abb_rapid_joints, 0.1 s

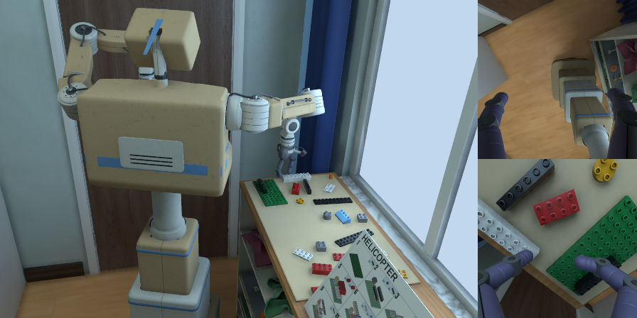R joints 84 42 -111 73 -66 2 -30, 425 -393 938, -1 -1 -100, -89 46 0, 50, tips 0 -39 140, 0 28 131. L joints 120 19 -104 102 -80 27 -98, 374 166 1182, 0 0 -100, 0 -100 0, 126, tips 0 75 146, 0 -74 147. Torso joints 649. Base. Camera -1206 -382 1857, 88 10 -46, 13 -99 3
T_ROB_R: MoveAbsJ [84.2,42.2,-110.6,73.4,-65.5,2.3,-29.8], vmax, fine, tool0;
T_ROB_R: g_MoveTo 50.2;
T_ROB_R: Set_thumb [0.0,-38.8,139.9];
T_ROB_R: Set_index [0.0,28.0,131.0];
T_ROB_L: MoveAbsJ [120.4,19.3,-104.4,102.5,-79.9,26.8,-98.0], vmax, fine, tool0;
T_ROB_L: g_MoveTo 126.1;
T_ROB_L: Set_thumb [0.0,74.6,146.0];
T_ROB_L: Set_index [0.0,-74.1,146.5];
Set_torso [648.6];
Set_base [0.0,0.0,0.0];

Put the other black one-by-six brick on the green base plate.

T_ROB_R: MoveAbsJ [82.0,41.9,-107.7,59.4,-66.8,5.8,-18.9], vmax, fine, tool0;
T_ROB_R: g_MoveTo 36.0;
T_ROB_R: Set_thumb [0.0,-28.8,129.8];
T_ROB_R: Set_index [0.0,22.5,130.6];
